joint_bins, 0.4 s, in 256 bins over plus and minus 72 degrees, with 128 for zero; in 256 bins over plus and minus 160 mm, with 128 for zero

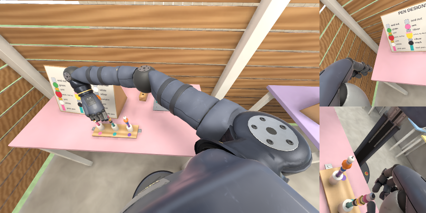R joints 84 -5 -91 43 115 -110 -130, 512 23 159, -1 0 -100, -100 -2 1, 9, tips 18 30 106, 18 64 108, 6 44 74, -10 40 66, -21 39 59. L joints 102 76 -59 115 87 -99 38, 444 354 441, 0 0 -100, -100 0 0, 96, tips 15 12 123, 21 -106 124, 4 -106 125, -13 -107 122, -28 -104 102. Torso joints 716. Base. Head -34 52. Camera 112 -41 620, 51 -35 -79, -56 -83 0

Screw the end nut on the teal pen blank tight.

128 128 128 128 128 128 128 12 128 132 128 128 124 128 128 128 128 128 128 128 128 128 128 128 128 128 128 128 128 128 255 128 128 128 128 128 128 128 128 128 128 128 128 128 128 128 128 128 128 128 128 128
